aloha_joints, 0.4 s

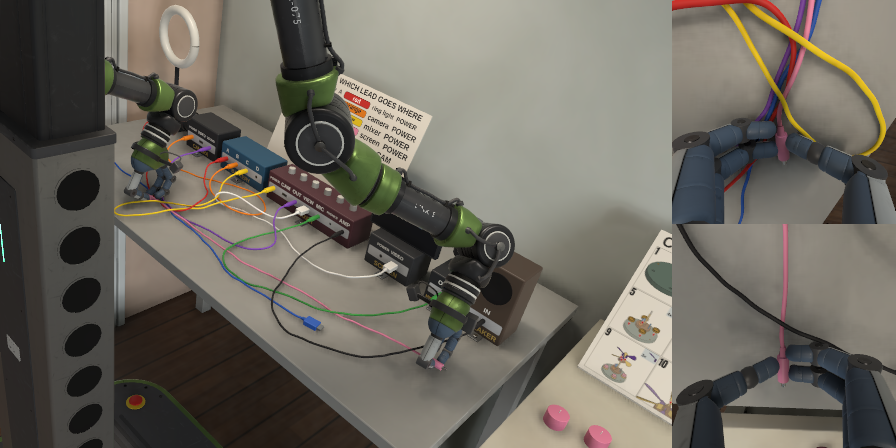R joints 45 11 58 -31 -96 -49, 307 -527 19, 0 0 -100, 99 14 0, 6, tips 0 -13 128, 12 10 130, -12 11 130. L joints 2 -19 86 6 -106 8, 226 214 -1, 1 0 -100, -98 -18 -1, 7, tips 0 10 128, 12 -16 128, -12 -12 130. Torso joints 816. Base. Camera -494 -842 742, 70 51 -50, 66 -73 18
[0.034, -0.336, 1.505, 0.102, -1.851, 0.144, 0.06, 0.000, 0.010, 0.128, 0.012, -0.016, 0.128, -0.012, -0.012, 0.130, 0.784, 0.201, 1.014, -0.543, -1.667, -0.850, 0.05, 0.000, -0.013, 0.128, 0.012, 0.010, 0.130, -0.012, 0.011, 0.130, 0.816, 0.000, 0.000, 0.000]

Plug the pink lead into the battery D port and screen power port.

[0.031, -0.343, 1.524, 0.102, -1.871, 0.147, 0.00, 0.000, 0.008, 0.126, 0.012, -0.014, 0.129, -0.012, -0.007, 0.128, 0.784, 0.200, 1.016, -0.543, -1.668, -0.852, 0.00, 0.000, -0.011, 0.127, 0.012, 0.006, 0.128, -0.012, 0.008, 0.129, 0.816, 0.000, 0.000, 0.000]
